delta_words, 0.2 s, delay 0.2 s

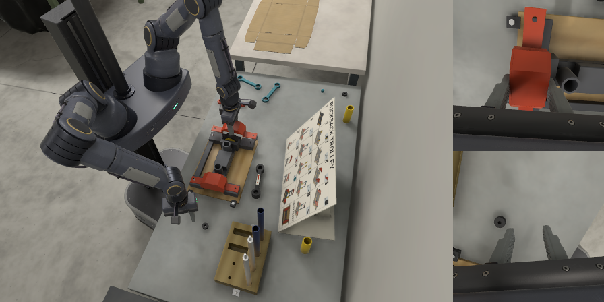R -242 1011 461, 0 99 -11, -99 -2 -16, 42. L -67 992 857, 1 100 0, -31 1 -95, 50. Base. Camera 1095, -8 80 59, 100 10 0

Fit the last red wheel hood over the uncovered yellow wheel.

R right 55 down 33 away 3 tipaway 6 ccw 3 L left 14 down 15 near 11 tipaway 0 close 10 B500500500
